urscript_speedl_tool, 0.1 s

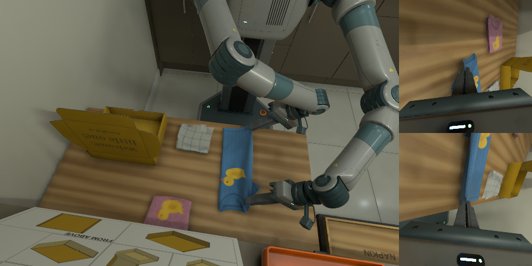R 220 785 510, -65 75 9, -75 -66 10, 3. L 177 785 212, -65 75 9, -74 -66 11, 4. Base. Camera 835, 1 85 52, 100 -1 0

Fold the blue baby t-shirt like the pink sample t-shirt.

speedl(in_tool([0.001, -0.049, -0.008, -0.23, -0.01, 0.00]), a=5) # right
rq_move(254) # right
speedl(in_tool([0.000, -0.049, -0.003, -0.20, 0.06, -0.05]), a=5) # left
rq_move(255) # left
set_base([0.000, 0.000, 0.00])
